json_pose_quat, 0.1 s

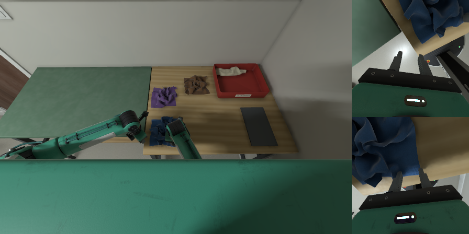R 394 0 24, 0 0 -100, -8 -100 1, 43. L 401 201 87, 0 1 -100, -67 -74 -1, 42. Base. Head 0 60. Camera 120 2 817, 50 0 -87, 0 -100 0
{"right": {"position": [0.394, 0.000, 0.024], "rotation": [0.002, 0.999, -0.041, -0.001], "gripper": 0.043}, "left": {"position": [0.401, 0.201, 0.087], "rotation": [0.005, -0.934, 0.358, 0.003], "gripper": 0.042}, "base": [0.000, 0.000, 0.000], "head": [-0.001, 1.046]}

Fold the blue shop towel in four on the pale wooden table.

{"right": {"position": [0.394, -0.001, 0.019]}, "head": [0.001, 1.046]}
